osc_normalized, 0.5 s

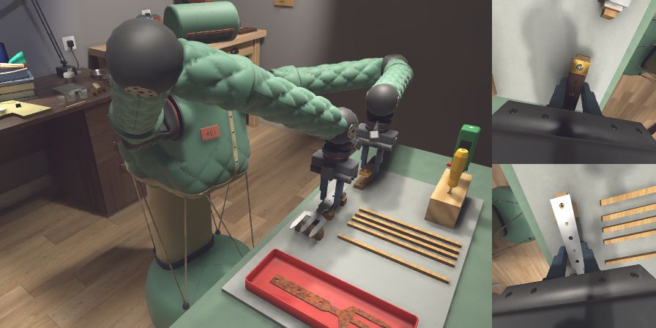R 585 19 62, 0 0 -100, 99 16 0, 28. L 579 231 73, 0 0 -100, -99 -17 0, 28. Camera 1024 -714 625, -63 60 -49, 69 72 0

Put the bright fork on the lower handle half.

[-0.003, -0.003, -0.034, 0.000, 0.000, 0.000, 0.66, 0.000, 0.000, 0.000, 0.000, 0.000, 0.000, 0.64]
